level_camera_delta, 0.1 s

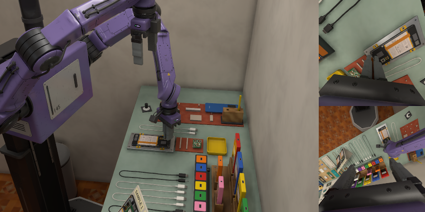R -43 462 972, 0 100 0, 39 0 92, 94. L 35 877 1077, 0 100 0, -62 0 79, 7. Base. Camera 955, 0 56 83, 100 0 0

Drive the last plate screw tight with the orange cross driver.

L500501500500500500493 B500500500
